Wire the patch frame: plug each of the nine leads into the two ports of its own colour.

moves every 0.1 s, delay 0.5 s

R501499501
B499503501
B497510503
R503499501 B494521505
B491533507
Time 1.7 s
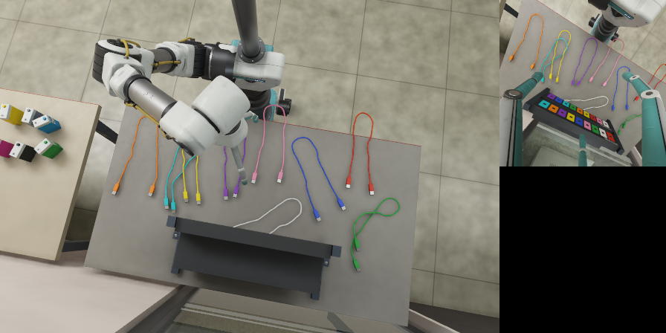C578 R491706305500600500599500483175t500404700i583548700m417548700e425677349

B488544510
B485552512
B483557514
B481562515
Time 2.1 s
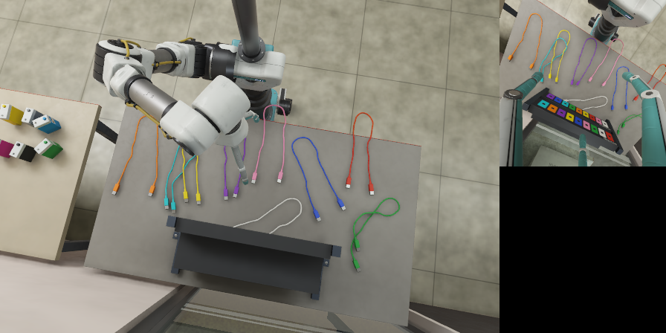C578 R494706306501600500599499484175t500404700i583548700m417548700e430677348

B480565516
B480566516
B481566516
B481564516
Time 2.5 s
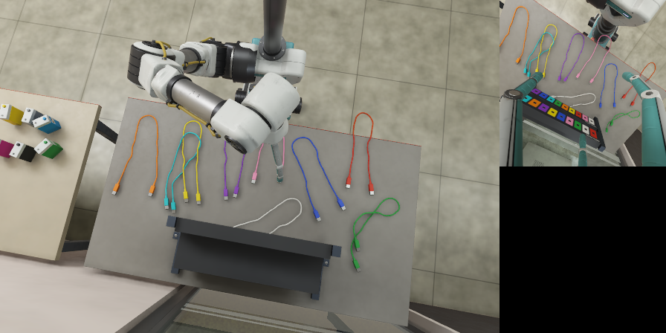C578 R521706308500600500599500487175t500404700i583548700m417548700e455676348

B482560515
B484554514
B486547511
B489538509
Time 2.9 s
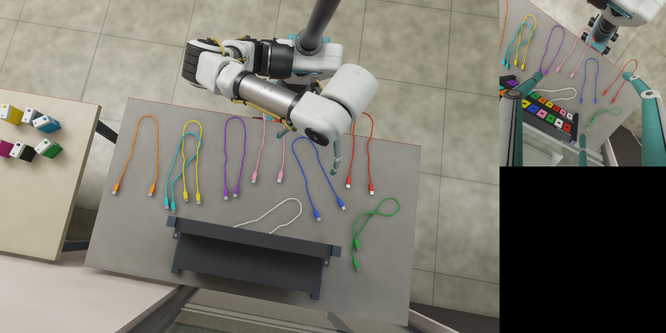C578 R554706312500600500600500492175t500404700i583548700m417548700e485677349

B492528507
B495517505
hold
hold
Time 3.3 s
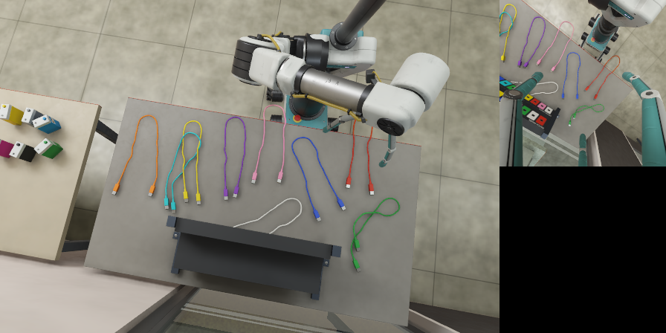C578 R582706317500600500600500496175t500404700i583548700m417548700e510677352

hold
hold
hold
hold
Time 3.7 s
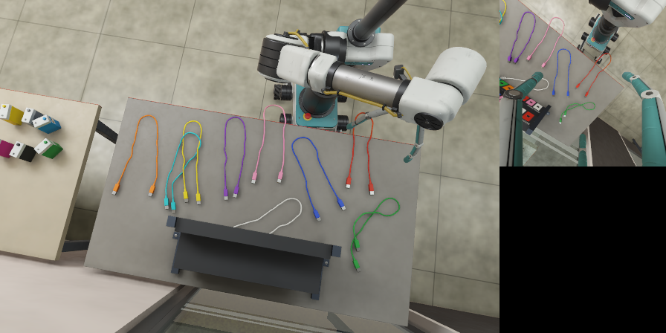C578 R592706319500600500600500497175t500404700i583548700m417548700e519677353

hold
hold
hold
hold
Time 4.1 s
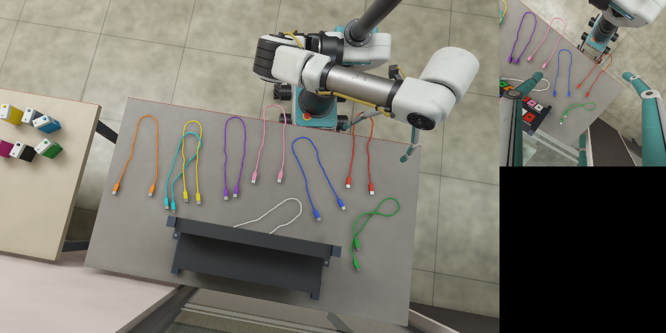C578 R590706319500600500600500497175t500404700i583548700m417548700e519677353

hold
R501497502
R501493503e500495502
R502488504e500490504
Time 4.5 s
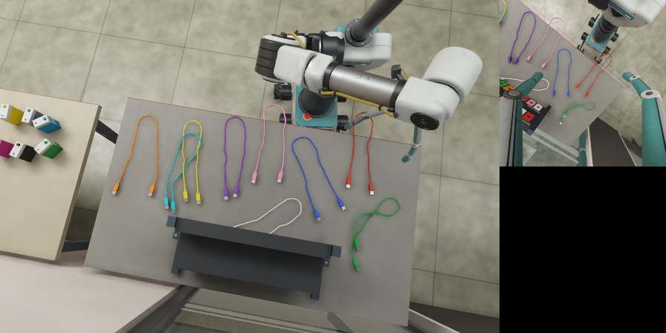C578 R591706319500600500600500497175t500404700i583548700m417548700e520677353

R502483504499500500500e501485506
R502479504e502481506
R501476502e502478507
R501471502e504474508
R501468502e505472509
R501464502e508471510
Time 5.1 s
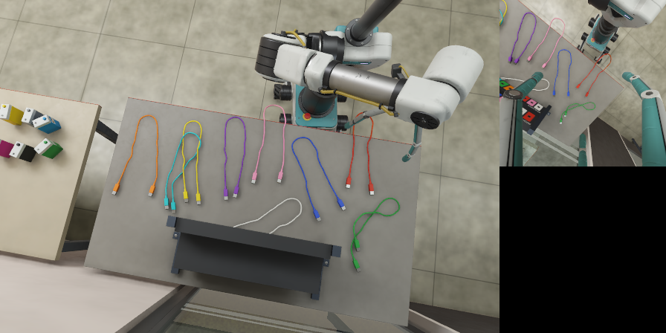C578 R591704320500600500600500497175t500404700i583548700m417548700e520674354

R502467501e507473508
R502470501e505474507
R502472501e503474506
R501471501e503473507
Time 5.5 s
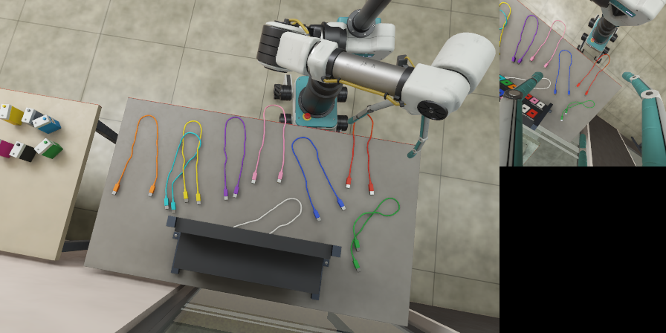C578 R591696320500600500600500497175t500404700i583548700m417548700e522666358

R501472501e503473507
R501472501e503474506
R502473500e503474505
R502472500e503474505
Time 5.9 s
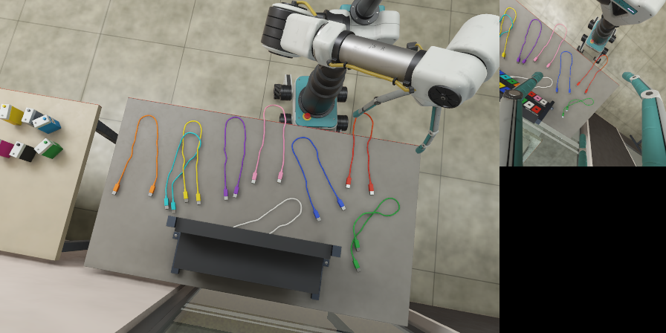C578 R591685321500600500600500497175t500404700i583548700m417548700e524656360

R502473501e503474504
R501473501e502474504
R501472500e503474504
R501472500e503474503
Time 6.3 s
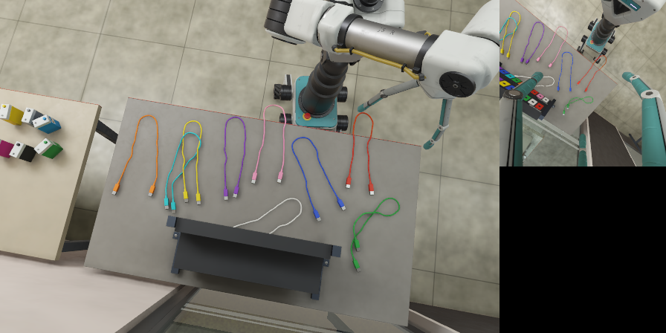C578 R591676320500600500600500497175t500404700i583548700m417548700e526647363

R502472500e503474503
R502473501e502474502
R501473501e501474502
R501473501e501475501
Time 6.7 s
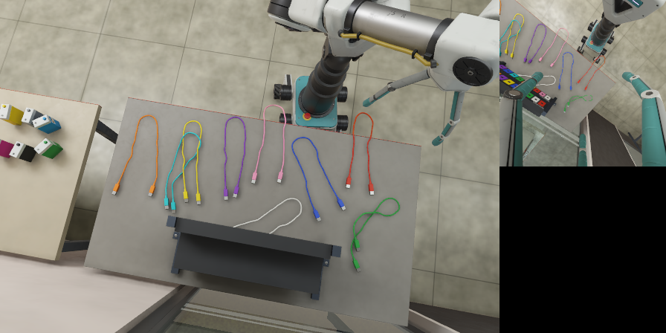C578 R591668320500600500600500497175t500404700i583548700m417548700e527639365

R501473500e501475501
R502474500e501475501
R502474500e501474501
R502473501e501474501
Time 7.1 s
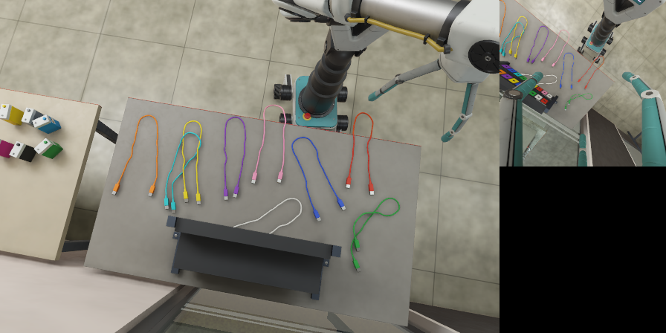C578 R591659320500600500600500497175t500404700i583548700m417548700e528630366

R501473501e501474500
R501473501e500475500
R501474501e500475500
R502475501e500475500
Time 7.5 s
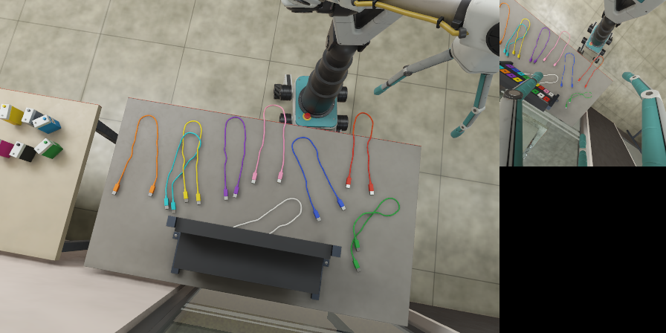C578 R591651320500600500600500497175t500404700i583548700m417548700e529622367

R502474501e500475500
R502474501e500475499
R501473501500500500500e500475499
R501474501e500475499
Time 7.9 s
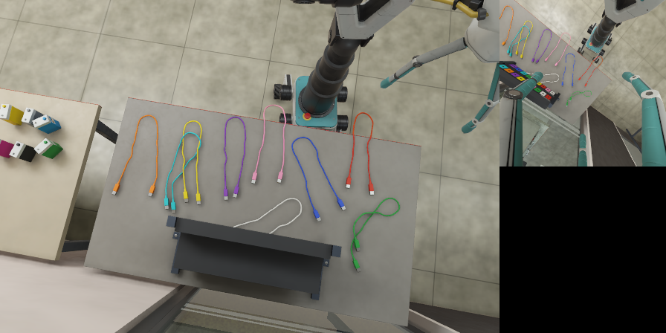C578 R591642319500600500600500497175t500404700i583548700m417548700e529613367

R501475501e499475499
R502475501e499475499
R502473501e499475499
R502473501e499474499
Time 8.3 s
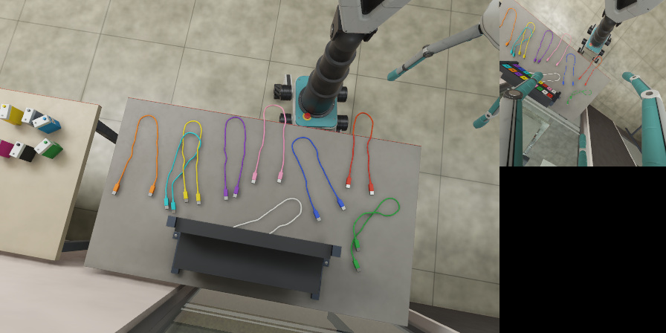C578 R591634319500600500600500497175t500404700i583548700m417548700e530605367

R502472501e499474499
R502474502e498474499
R501476502e497474499
R501480502e495476499
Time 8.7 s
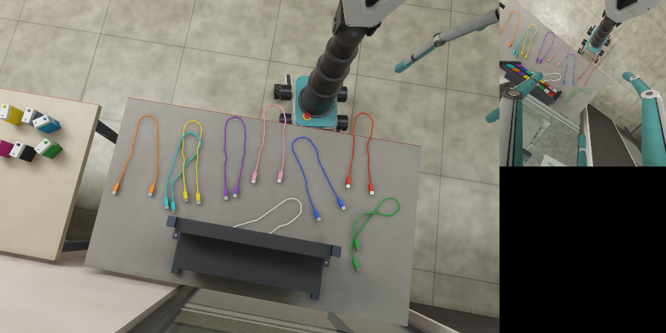C578 R591626319500600500600500497175t500404700i583548700m417548700e530597367

R501484501e496481499
R502488501e498488499
Re499494499
R502496502
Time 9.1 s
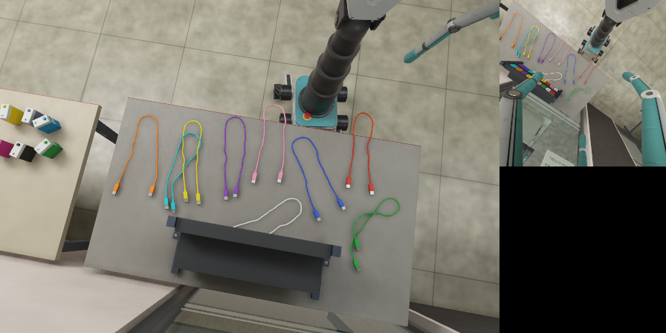C578 R591617319500600500600500497175t500404700i583548700m417548700e529588367

hold
hold
Rt500502499i498499499m502499499
Rt500507501i493496502m507496502
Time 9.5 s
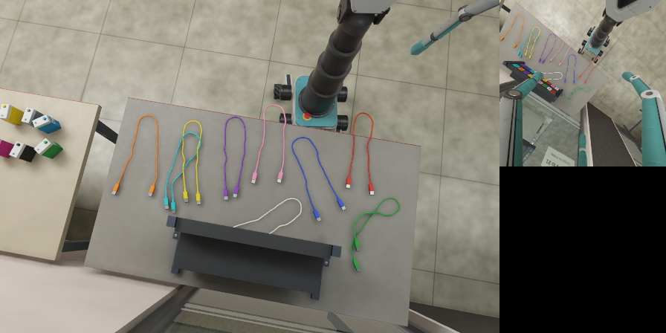C578 R591613319500600500600500497175t500404700i583548700m417548700e529583367

Rt500521505i482490505m518490505
Rt500521505i482490505m518490505
Rt500521504i482490504m518490504
Rt500521503i482489503m518489503
Rt500521502i482489502m518489502
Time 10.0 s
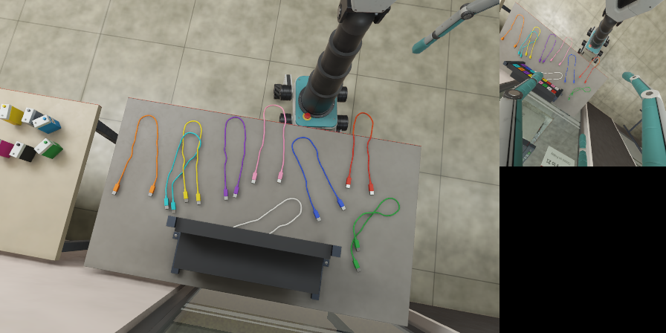C578 R591612319500600500600500497175t500406699i581547699m419547699e529583367

Rt500516500i482489501m518489501
Rt500510499i482490500m518490500
Rt500508498i482490499m518490499
Rt500507498i482490498m518490498
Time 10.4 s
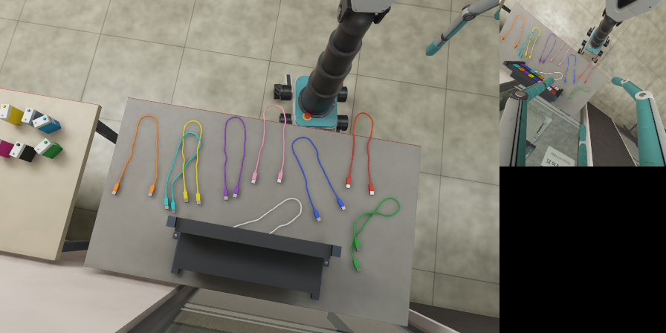C578 R591612319500600500600500497124t500433705i559534705m441534705e529583367

Rt500507498i482490497m518490497
Rt500507497i485491496m515491496
Rt500507497i489494496m511494496
Rt500507497i493496496m507496496
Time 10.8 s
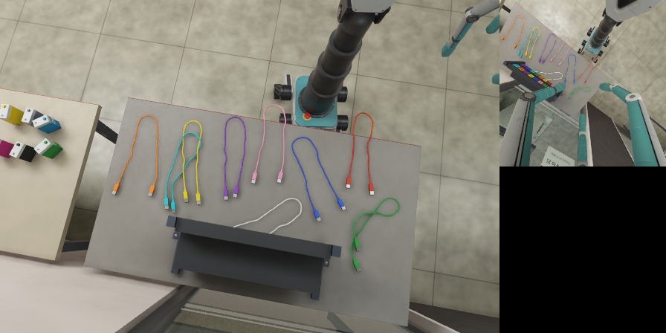C578 R591612319500600500600500497072t500454706i535520707m465520707e529583367

Rt500506498
R503498503
R504498503
hold
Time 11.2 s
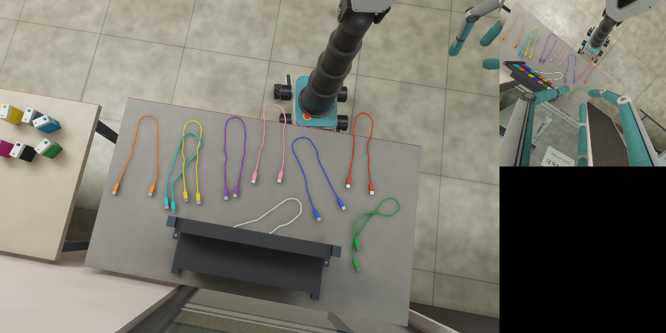C578 R591612319500600500600500497031t500464702i513507703m487507703e529583367

hold
hold
hold
hold
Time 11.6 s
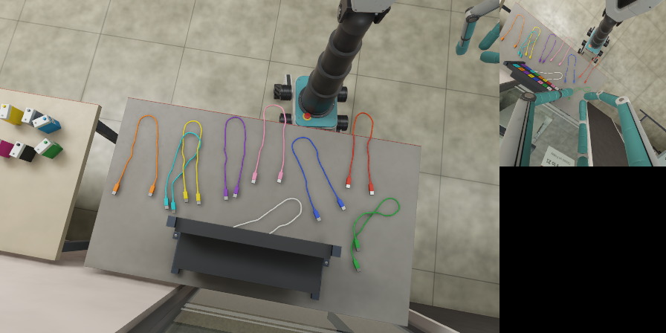C578 R591612319500600500600500497019t500471700i508505699m492505699e529583368

R502500502501499500500
R504502501501498499500
R506505500502496497500
R508509498502494495500
R511514497503491493500
R514518497504489491500
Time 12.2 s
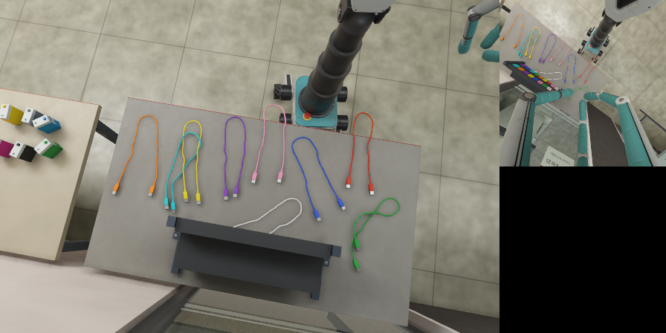C578 R591612319500600500600500497019t500471700i508505699m492505699e529583368

R517521497506487489500
R520523498506485486500
R522525499507483483500
R523526501507482480500e477528477
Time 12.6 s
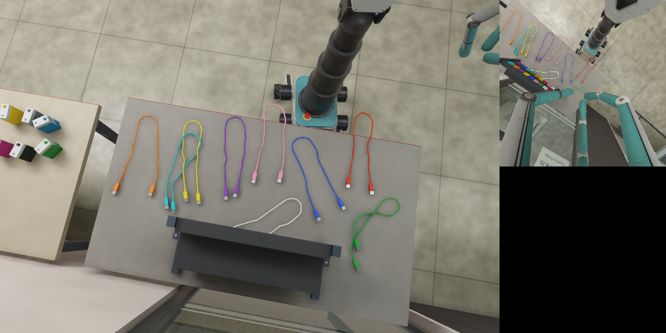C578 R593615319505600502600495503019t500471700i508505699m492505699e528585365

R525525503507481478500
R526524505507481475500
R527522506507481472500
R527519508507482470500
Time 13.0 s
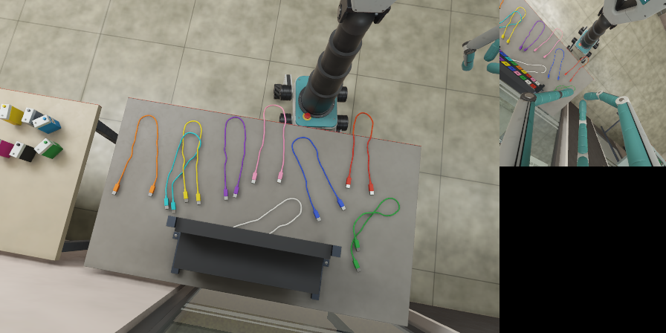C578 R600622318518598511596481518019t500471700i508505699m492505699e523591359

R525515509507484467500e469552476
R523510510506486465500e467554480
R519504509506488463500e465559483
R515499508505491461500e465562486
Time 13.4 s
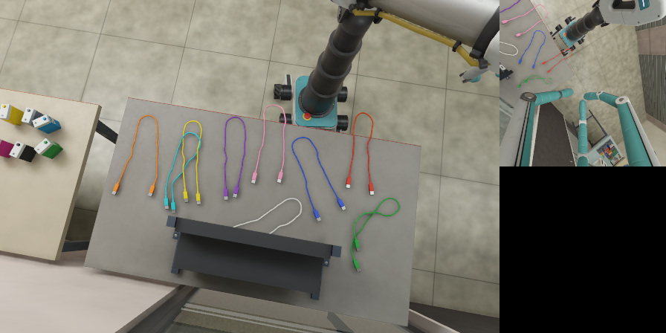C578 R609630320539589524582455535019t500471700i508505699m492505699e515602351

R510495505505494460500
R506493500504498460500
R503495492503504461500e466570499
R505502479502511462500e467572504
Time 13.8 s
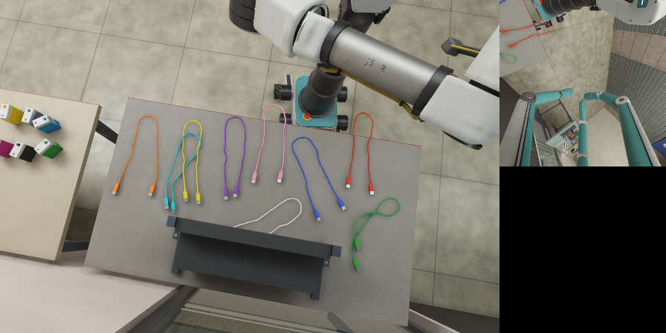C578 R618633323563567539552426543019t500471700i508505699m492505699e506619344

R509515463500518466500e471569507
R514531449498525471500e478567508
R515546440497530478500e482565511
R512559437497534484500e483561514
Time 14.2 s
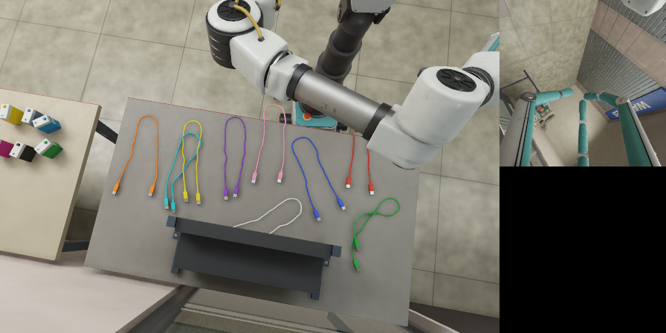C578 R622629324584532544513410541019t500471700i508505699m492505699e495640341

R505569437497536491500e485560517
R497580441497537497500e485559521
R489588446497538503500e485555524
R483597453498537508500e486553527
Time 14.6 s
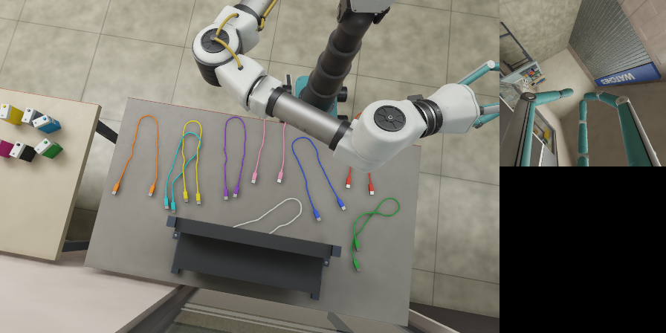C578 R626634308597501523491410542019t500471700i508505699m492505699e487661343

R476604463500535514500
R470610474501533518500e487546531
R465611484503530523500e488542532
R461607493503527525500e490538531
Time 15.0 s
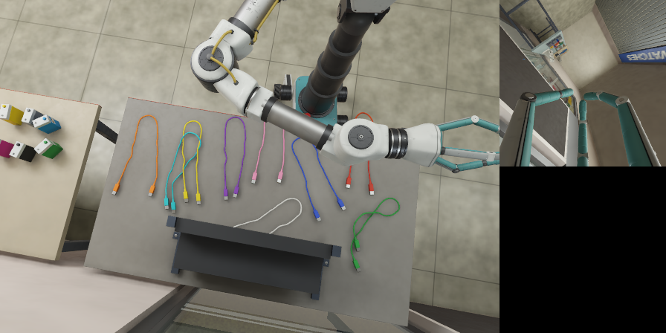C578 R626658285598493483502411546019t500471700i508505699m492505699e483680348

R459597500504524528500e492530527
R459584502504521529500e495523521
R460567502504517530500e498517514
R463553501504514530500e502512507
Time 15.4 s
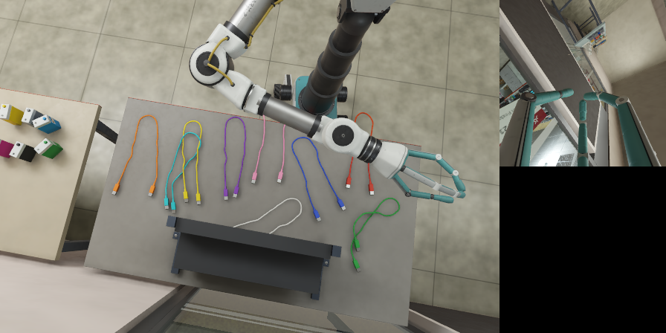C578 R616694272585509448533415540019t500471700i508505699m492505699e479695358

R465542502505511530500e504508502
R467535504506509529500e505506499
R468530508507507528500e505504498
R470528512507505527500e505504498
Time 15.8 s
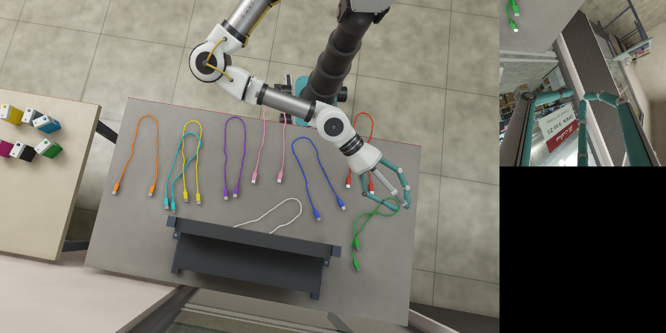C578 R601725270563534431566429525019t500471700i508505699m492505699e477704365

R472524515508503525500e505504498
R474522517508501524500e504504499
R476518517508500522500e503503499
R478516517508499520500e503503499
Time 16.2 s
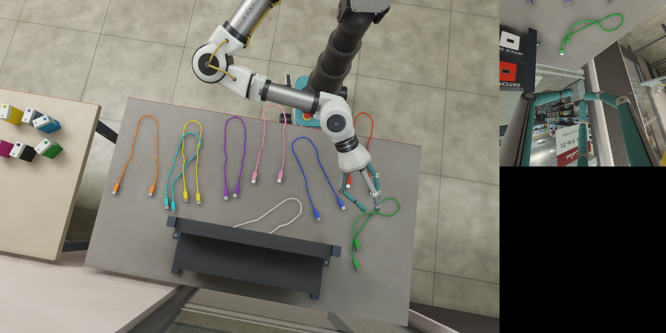C578 R588739271541555428587452513019t500471700i508505699m492505699e479707366

R481513517508498517500e502502499
R484510516507498515500e502503500
R487508514506498512500e501501500
R490505512505499510500e501501500
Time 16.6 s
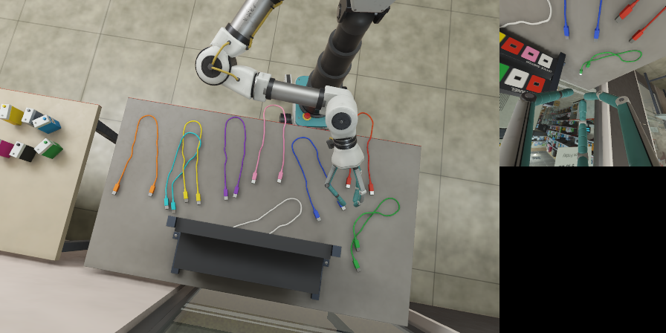C578 R577748276523570432597477508019t500471700i508505699m492505699e481709365

R493504510504499507500
R495502507503499505500
R498501504501500503500
hold
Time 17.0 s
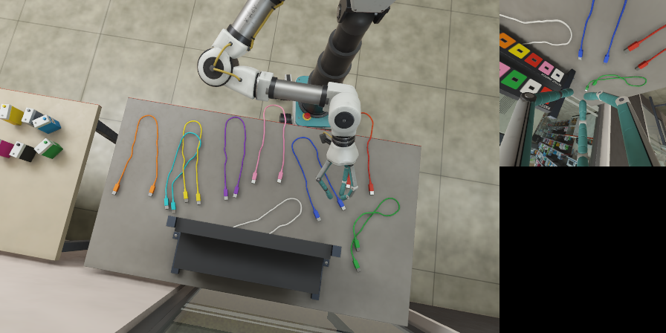C578 R570753281511578439599493510019t500471700i508505699m492505699e482710365

hold
hold
hold
hold
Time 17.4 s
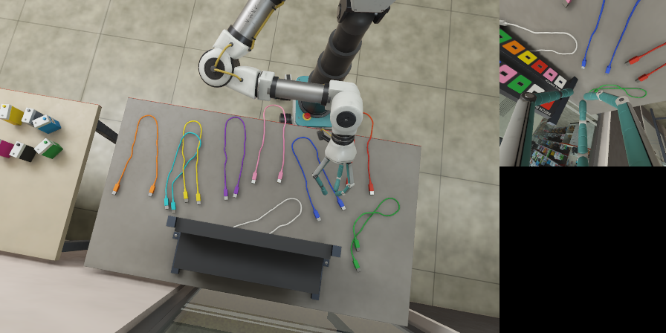C578 R568754283507581442599499511019t500471700i508505699m492505699e482710364

hold
R500498500
hold
hold
R501499501
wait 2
R501508498500498500500
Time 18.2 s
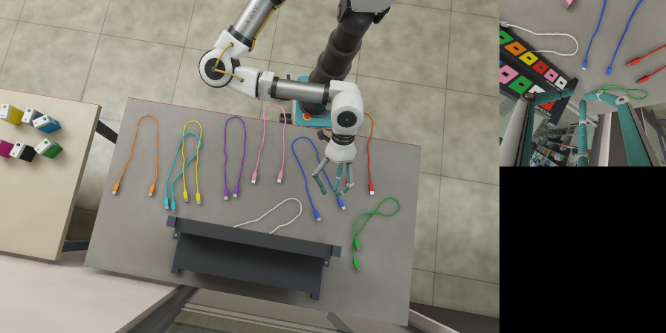C578 R568754283506581441599500510019t500471700i508505699m492505699e483710364

R500518495500495501500
R497533490500492501500
R496545486500489501500
R495554482500487501500
R495558481500486501500
R494559481499486501500
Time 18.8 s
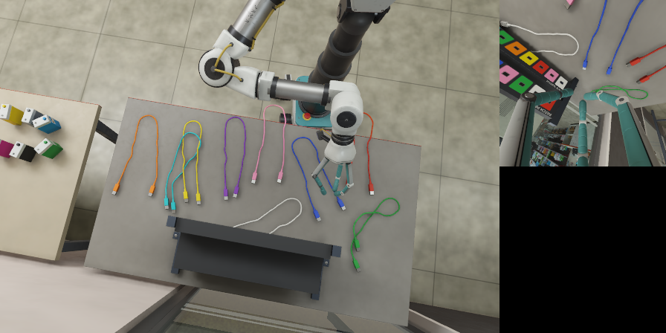C578 R568755283507581442599500511019t500471700i508505699m492505699e482710365

R495556482499487501500
R496548487499490501500
R498537492
R500522496500497500500
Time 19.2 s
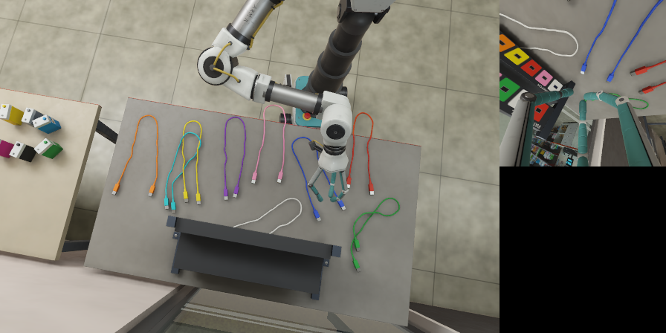C578 R567770278512581443597501523019t500471700i508505699m492505699e481712368

hold
R501502500500499500500
hold
hold
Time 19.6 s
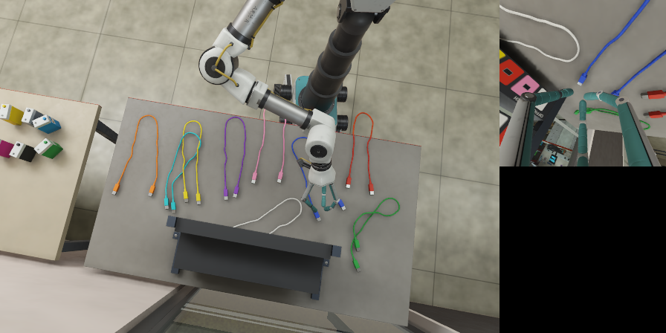C578 R565788272519581445593503536019t500471700i508505699m492505699e482715370

hold
R500507501
R499515502499500500500
R499520502
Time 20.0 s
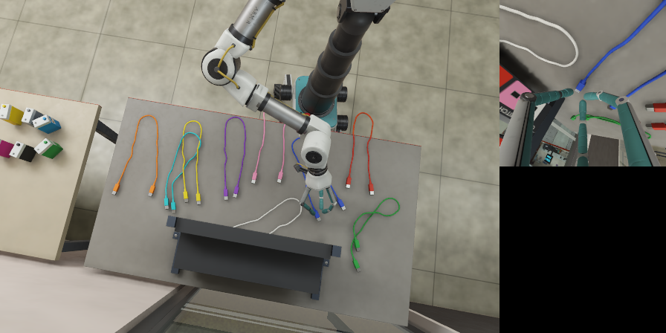C578 R565792271520581445593502538019t500471700i508505699m492505699e483716370

R499519501
R499512500
hold
hold
R501500501
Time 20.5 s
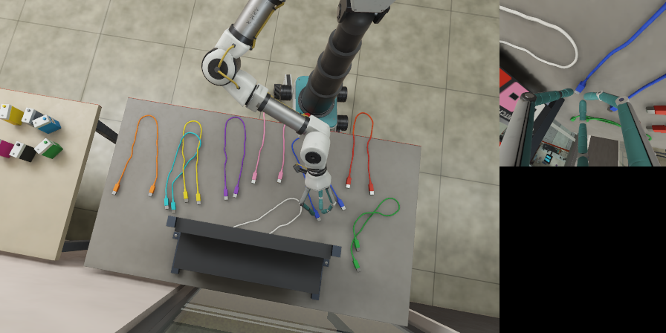C578 R565795271520581445593503538019t500471700i508505699m492505699e484718371

hold
hold
R503500500
R504501499
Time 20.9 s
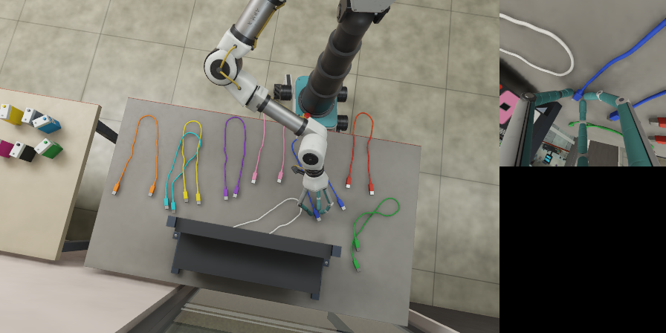C578 R564799271520581445593503538019t500471700i508505699m492505699e484719371

R504501498
hold
R501500500i501500501
hold
Ri503501502
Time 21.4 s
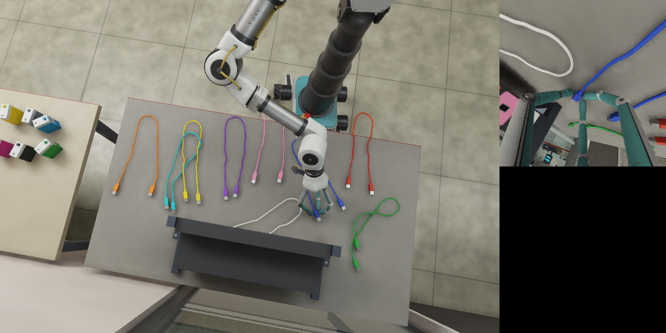C578 R564800271520581445593503538018t500471700i507504699m492505699e485719371

Ri504501502
Rt500510501i502501501m508496497
Rt500518495i493495496
Rt500519494i490493494
Rt500519494i489493494m506495497
Rt500518493i488489493m509490494
Rt500518494i487486493m512486493
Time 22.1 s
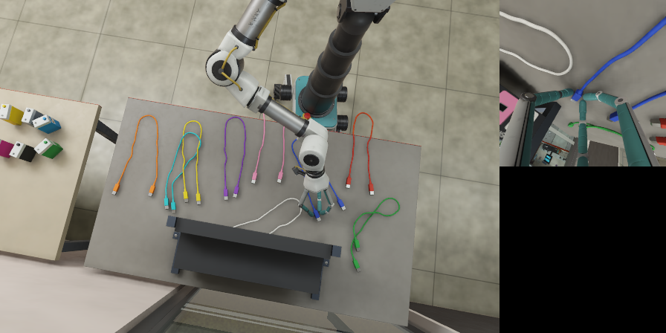C578 R565800271520581445593503538017t500472700i506504700m492504699e485720371

Ri488483492m512484492
Ri490481492m511482492
Ri490480492m510480492
hold
